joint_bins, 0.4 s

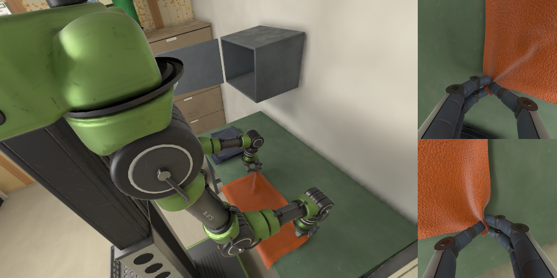R joints -1 7 70 0 -99 1, 499 -214 54, 32 0 -95, 95 0 32, 0, tips 0 -12 143, 12 3 146, -12 2 146. L joints -5 7 71 2 -99 5, 497 186 55, 32 0 -95, -95 0 -32, 0, tips 0 10 145, 12 -3 146, -12 -3 147. Torso joints 824. Base. Camera 110 -459 935, 18 76 -63, 91 -36 -18

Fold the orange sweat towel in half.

129 105 166 128 124 126 0 128 128 128 128 128 128 128 128 128 127 105 166 127 123 128 0 128 128 128 128 128 128 128 128 128 128 128 128 128
